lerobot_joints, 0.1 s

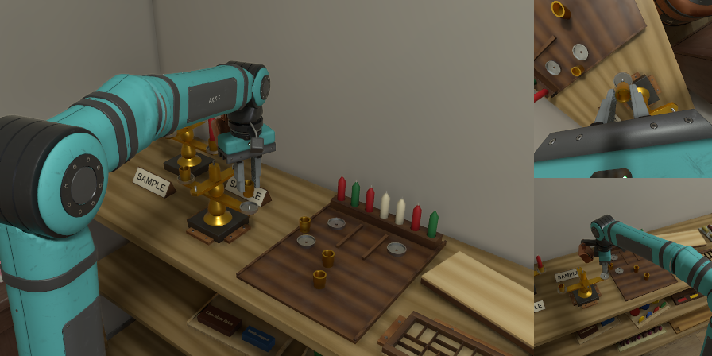R joints -23 1 103 0 75 -51, 613 239 154, 0 0 -100, -96 26 0, 25. Camera -80 -537 782, 60 62 -51, 71 -70 -2
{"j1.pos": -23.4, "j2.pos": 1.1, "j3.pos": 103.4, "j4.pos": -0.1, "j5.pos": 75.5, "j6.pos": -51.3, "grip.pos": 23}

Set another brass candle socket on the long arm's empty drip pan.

{"j1.pos": -23.3, "j2.pos": 1.4, "j3.pos": 104.7, "j4.pos": -0.1, "j5.pos": 73.9, "j6.pos": -51.5, "grip.pos": 0}
